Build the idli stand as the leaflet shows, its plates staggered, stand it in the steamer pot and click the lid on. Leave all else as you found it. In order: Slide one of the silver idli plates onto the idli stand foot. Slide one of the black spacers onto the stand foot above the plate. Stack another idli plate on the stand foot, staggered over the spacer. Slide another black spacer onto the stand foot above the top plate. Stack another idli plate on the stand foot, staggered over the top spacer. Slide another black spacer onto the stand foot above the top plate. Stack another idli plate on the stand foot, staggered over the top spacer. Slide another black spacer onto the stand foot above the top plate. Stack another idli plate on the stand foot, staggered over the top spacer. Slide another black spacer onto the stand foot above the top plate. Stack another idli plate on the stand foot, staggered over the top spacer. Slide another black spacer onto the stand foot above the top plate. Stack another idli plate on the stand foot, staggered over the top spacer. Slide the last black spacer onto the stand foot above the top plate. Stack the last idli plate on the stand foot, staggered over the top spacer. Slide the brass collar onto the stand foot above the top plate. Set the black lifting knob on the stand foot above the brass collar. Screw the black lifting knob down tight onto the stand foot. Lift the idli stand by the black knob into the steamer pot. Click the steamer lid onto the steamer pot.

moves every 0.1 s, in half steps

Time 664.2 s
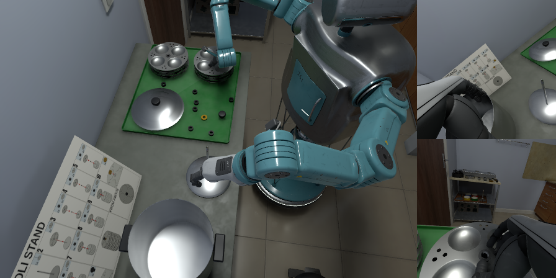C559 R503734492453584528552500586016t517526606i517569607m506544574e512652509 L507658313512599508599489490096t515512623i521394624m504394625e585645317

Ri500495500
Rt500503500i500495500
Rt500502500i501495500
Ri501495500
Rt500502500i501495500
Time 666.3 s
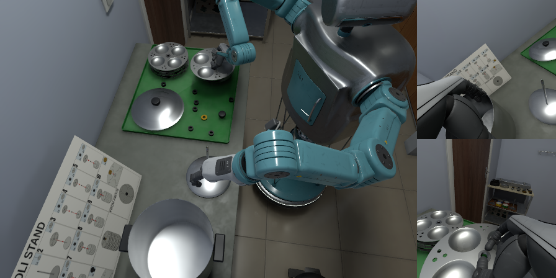C559 R501711461446584505509500600007t518531607i518561608m506545563e514636491 L507658313512599508599489490096t515512623i521394624m504394625e585645317

R493462397500464500500e524456430
R494462399500464500500e525462438
R494462399498462501500
R493462397498462501500
R493462397500464500500
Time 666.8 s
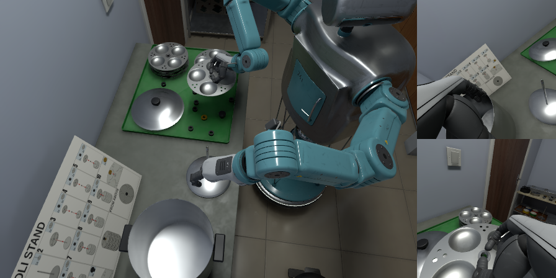C559 R500701433447584487476500597008t518531607i518561608m506545563e520629474 L507658313512599508599489490096t515512623i521394624m504394625e585645317

R493460397500464500500
R493460397498464501500
R492462400497462499500
R491462398498462501500
R492464404498466501500e518494465
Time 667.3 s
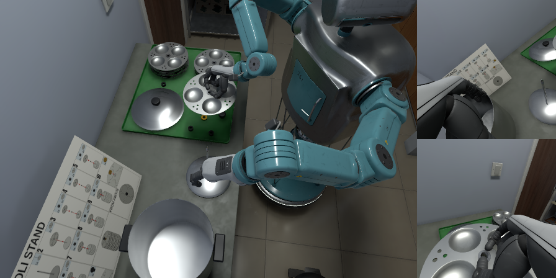C559 R498690405455584470445500584008t518531607i518561608m506545563e524627463 L507658313512599508599489490096t515512623i521394624m504394625e585645317

R495478439500478500500
R498492479
hold
R499500503498500501500
R499500496
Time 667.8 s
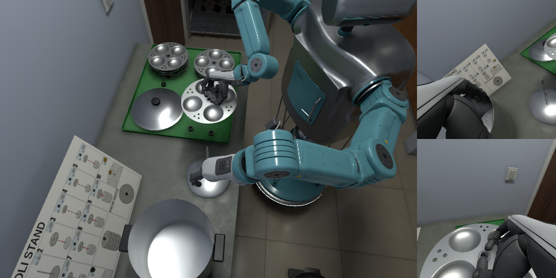C559 R498687397458584466437500578008t518531607i518561608m506545563e526627460 L507658313512599508599489490096t515512623i521394624m504394625e585645317

R498500475498492501500
R496500448500482500500
R494498427500474500500e498526468
R494498414498470501500e488544466
R491498409498470501500e481562464
